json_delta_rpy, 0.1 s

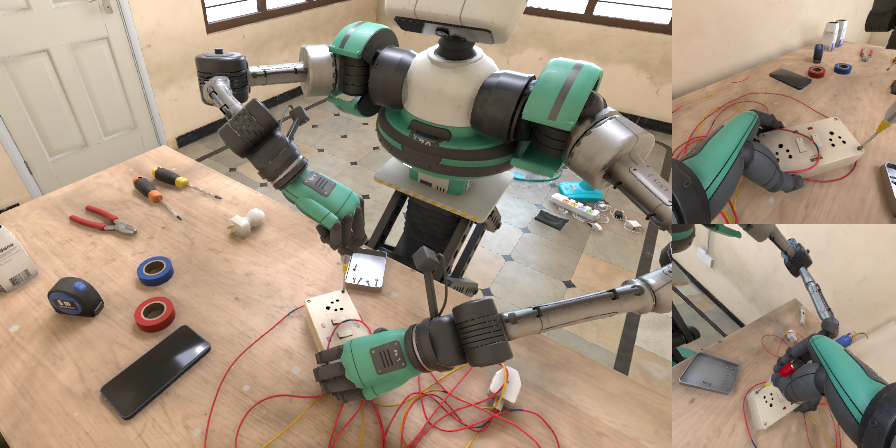R 425 28 150, -8 13 -99, -24 96 14, 0, tips 23 41 122, 25 57 126, 4 49 122, -10 41 57, -19 34 62. L 508 103 28, -27 -50 -83, -87 49 -1, 70, tips 15 -4 125, 22 -88 126, 4 -89 125, -12 -90 121, -28 -85 109. Camera 804 295 562, -62 -47 -63, -61 79 1

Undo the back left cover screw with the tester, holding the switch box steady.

{"right": {"position": {"x": 0.0, "y": 0.1, "z": 0.0}, "rotation": {"roll": 0.1, "pitch": 0.0, "yaw": 9.3}}, "left": {"position": {"x": 0.0, "y": 0.1, "z": 0.0}, "grip": 0.57}}
